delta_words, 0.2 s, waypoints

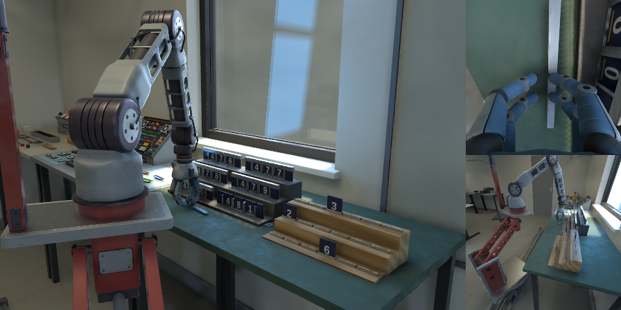R -174 490 1411, 0 100 0, 79 0 62, 18, tips 19 -18 147, 18 16 147, -18 17 147, -18 -17 147. Base. Camera 516, 0 22 98, 100 0 0

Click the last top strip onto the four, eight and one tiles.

R right 3 up 2 away 3 cw 1 open 1t500500500i500500500m500501501r500500500 B500500500
